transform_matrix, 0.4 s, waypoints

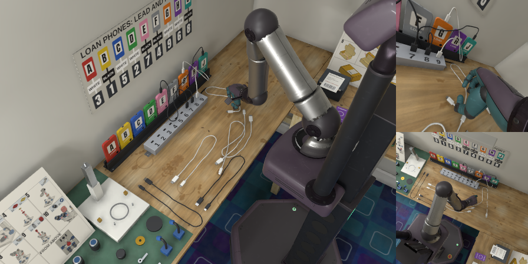R 486 -98 61, 23 -6 -97, 87 -43 23, 11, tips 18 28 107, 18 65 107, 6 43 74, -10 40 66, -21 39 60. Base. Camera -175 811 1168, 45 -47 -76, -72 -69 0
matrix: 0.434 0.872 0.226 0.486 0.900 -0.432 -0.059 -0.098 0.046 0.229 -0.972 0.061; gripper: 0.011; thumb: 0.018 0.028 0.107; index: 0.018 0.065 0.107; middle: 0.006 0.043 0.074; ring: -0.010 0.040 0.066; little: -0.021 0.039 0.060
base: 0.000 0.000 0.000

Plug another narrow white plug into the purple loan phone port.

matrix: 0.703 0.711 0.012 0.480 0.711 -0.703 -0.014 -0.100 -0.001 0.018 -1.000 0.047; thumb: 0.018 0.028 0.106; middle: 0.007 0.043 0.074
